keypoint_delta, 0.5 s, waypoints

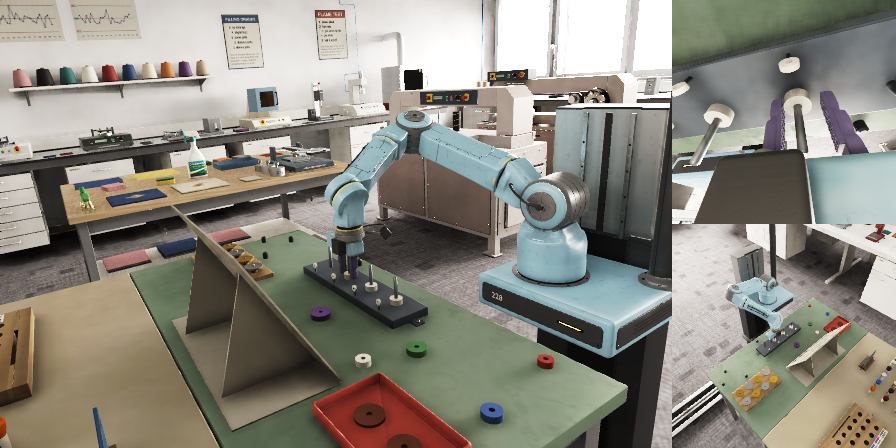R 5 444 1044, 0 100 0, -53 0 85, 36. Base. Camera 481, -2 29 96, 100 8 0

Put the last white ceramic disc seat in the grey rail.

R502487498498500503502500495
